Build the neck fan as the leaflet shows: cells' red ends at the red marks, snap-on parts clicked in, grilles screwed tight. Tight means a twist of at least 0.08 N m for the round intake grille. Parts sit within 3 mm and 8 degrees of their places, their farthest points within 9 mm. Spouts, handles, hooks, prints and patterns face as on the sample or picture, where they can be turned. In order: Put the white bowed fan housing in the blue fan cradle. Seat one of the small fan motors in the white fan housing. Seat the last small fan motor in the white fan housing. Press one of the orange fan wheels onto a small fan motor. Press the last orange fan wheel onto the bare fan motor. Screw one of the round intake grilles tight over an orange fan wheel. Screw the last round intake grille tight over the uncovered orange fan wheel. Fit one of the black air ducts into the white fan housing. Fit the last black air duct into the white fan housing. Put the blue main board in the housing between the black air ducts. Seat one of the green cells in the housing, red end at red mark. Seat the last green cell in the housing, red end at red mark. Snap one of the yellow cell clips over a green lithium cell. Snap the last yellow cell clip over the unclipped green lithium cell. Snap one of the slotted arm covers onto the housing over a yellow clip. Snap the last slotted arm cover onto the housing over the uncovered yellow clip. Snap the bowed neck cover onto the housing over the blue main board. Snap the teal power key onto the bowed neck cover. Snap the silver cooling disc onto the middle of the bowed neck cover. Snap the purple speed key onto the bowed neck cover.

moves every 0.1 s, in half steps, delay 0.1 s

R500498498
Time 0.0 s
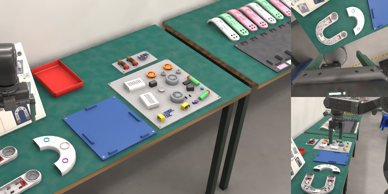C538 R415737519500600500595500532110e413665427

B500498500
R500500498 B501494501
B503489503
B504483505
B505477506
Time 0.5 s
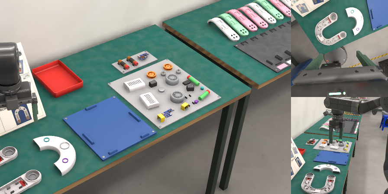C538 R417737520500600500595500532110e415665429

B506471507
B507466508
B508461510
B509456511
B510452512
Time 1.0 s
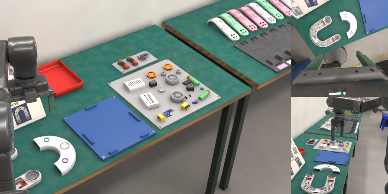C538 R429737530500600500594500535110e428665437

B511448513
B512444514
B513440514
B514437515
B515435516
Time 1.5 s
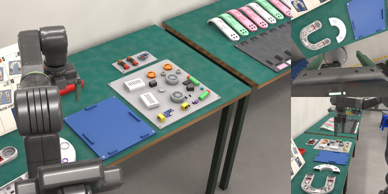C538 R448737546500600500592500540110e451665453

B515433517
B515431518
B516429518
B516428518
B516428518
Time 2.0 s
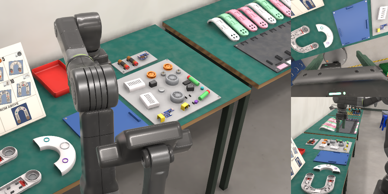C538 R470737568500600500589500546110e479665474

B516428518
B516428518
B516429517
B515431517
B515433517
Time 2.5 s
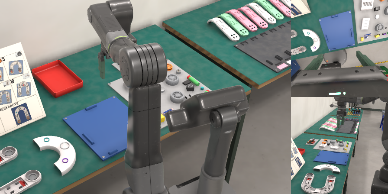C538 R492737592500600500585500552110e507665499

B514435516
B514437515
B513440515
B512444514
B511448513
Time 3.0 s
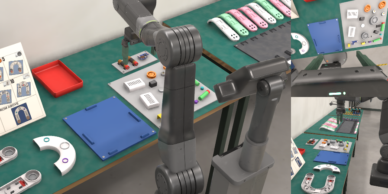C538 R510737614500600500582500557110e531665523

B510452512
B509456511
B508461510
B508467508
B506472507
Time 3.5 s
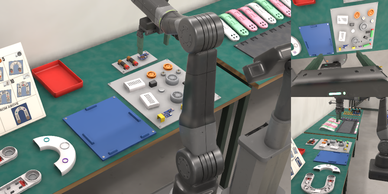C538 R521737630500600500580500560110e547665541

B505477506
B504482505
B503488503
hold
hold
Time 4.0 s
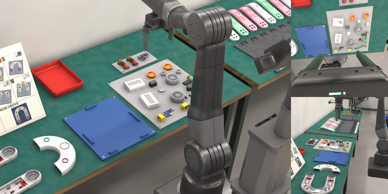C538 R526737638500600500579500562110e554665550

hold
hold
hold
R487504483
R467512467500498500500
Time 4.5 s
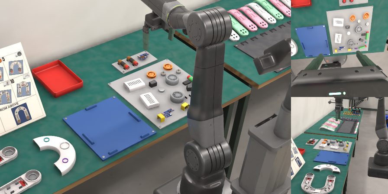C538 R525737637500600500579500562110e554665550

R445520444500490500500
R430528428500484500500
R421530416500478500500
R416532415500472500500
R416532415500470502500
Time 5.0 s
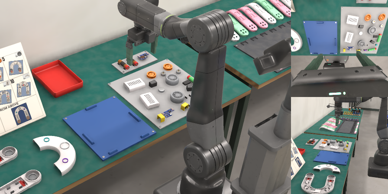C538 R508744619501600500570499572110e554664543

R416532415500470502500
R417534417500470502500
R415534417498470500500
R414534415498470500500
R416534415498470502500
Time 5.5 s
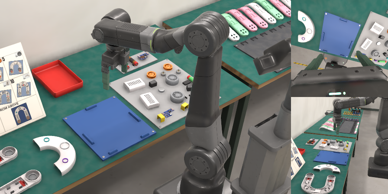C538 R485753597501600500547499588110e551664538

R417532417500470502500
R417532417500468502500
R414534415498468502500
R415534417498470500500
R415532417500470500500
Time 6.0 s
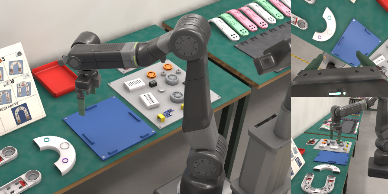C538 R463763574500600500520500598110e540666536

R415532417500470502500
R417532417498470502500
R415534417498470502500
R415534417498470502500
R417532417500470500500
